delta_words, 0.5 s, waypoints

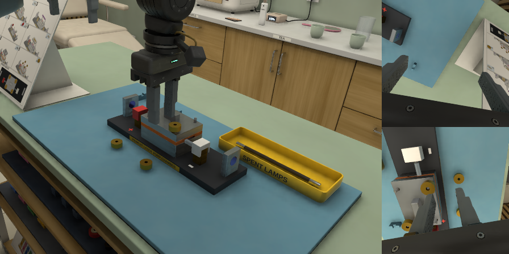R -35 282 567, 0 100 0, -62 0 -78, 32. L -260 160 808, 0 100 0, -87 0 49, 110. Camera 1258, 3 48 88, 100 -7 0

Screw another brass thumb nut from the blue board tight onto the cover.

R left 26 down 56 near 16 ccw 71 L right 1
